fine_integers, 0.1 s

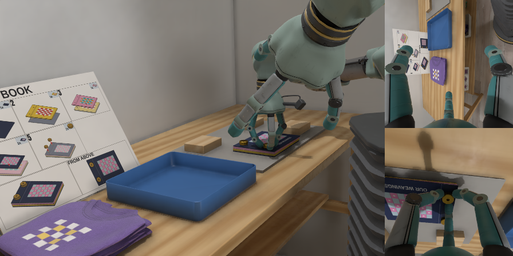R 395 -317 42, 0 0 -100, 78 62 0, 24, tips 0 -20 146, 15 8 146, -20 11 146. L 405 289 283, 33 -66 -68, -91 -2 -41, 142, tips 0 82 147, 71 -41 147, -71 -41 147. Base. Camera 441 946 411, 13 -96 -24, -99 -12 -5
39531,-31690,4235,-13675,-28267,9,2367,0,-1992,14605,1513,811,14595,-1952,1100,14641,40524,28928,28317,17779,-20412,11452,14210,0,8202,14656,7110,-4105,14652,-7110,-4105,14652,0,0,0

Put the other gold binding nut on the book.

39551,-31732,6079,-13792,-28194,3,3354,0,-2592,14605,2213,1211,14595,-2352,1400,14641,40527,28926,28318,17773,-20413,11469,14210,0,8202,14656,7110,-4106,14652,-7110,-4106,14652,10,0,2
